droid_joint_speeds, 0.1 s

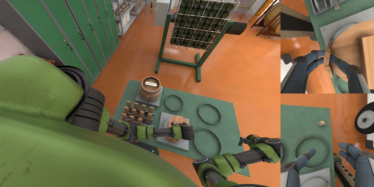R joints 43 13 99 14 -92 120, 427 -575 264, -23 -26 -94, -93 -24 30, 59, tips 0 -39 145, 12 37 146, -12 37 146. L joints -60 9 93 -20 -85 -130, 312 -162 189, -24 4 -97, 96 -15 -24, 8, tips 0 13 144, 12 -12 146, -12 -13 146. Torso joints 784. Base. Camera 91 31 1004, 44 25 -86, 50 -87 0

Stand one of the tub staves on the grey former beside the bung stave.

[0.00, 0.00, 0.00, 0.00, 0.00, 0.00, 0.53, 0.000, 0.000, 0.000, 0.000, 0.000, 0.000, 0.000, 0.000, 0.000, 0.01, -0.01, 0.01, 0.00, 0.00, -0.01, 1.00, 0.000, 0.011, 0.015, 0.000, 0.010, -0.007, 0.000, 0.000, 0.000, -0.001, 0.000, 0.000, 0.00]
